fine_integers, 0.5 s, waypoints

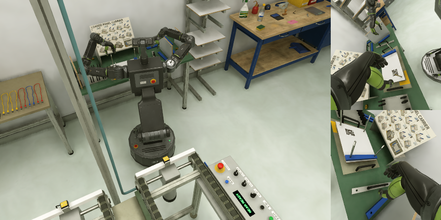R 532 -164 1059, 5 -1 -100, 58 81 2, 50, tips 15 15 124, 21 80 126, 3 80 125, -12 80 122, -27 82 109. L 344 272 1167, 0 0 -100, -42 91 0, 50, tips 15 -14 124, 21 -79 125, 4 -79 125, -12 -80 122, -28 -82 109. Base. Camera -1639 143 2442, 67 -12 -73, -20 -98 -1
53221,-16392,105870,9491,29399,37,5009,1465,1451,12433,2109,7964,12569,349,7958,12508,-1244,8003,12153,-2729,8177,10921,34353,27201,116698,-6779,30668,9,5033,1455,-1382,12401,2054,-7900,12534,388,-7929,12539,-1219,-8018,12157,-2772,-8193,10903,0,0,0

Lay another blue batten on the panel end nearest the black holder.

54950,-22404,105638,14265,27169,-234,5009,1465,1462,12434,2108,7985,12557,336,8049,12492,-1242,7939,12150,-2724,8195,10919,34347,27172,116730,-6774,30670,-3,4985,1460,-1389,12402,2053,-7903,12531,394,-7863,12529,-1217,-8031,12159,-2767,-8146,10881,-3,7,3
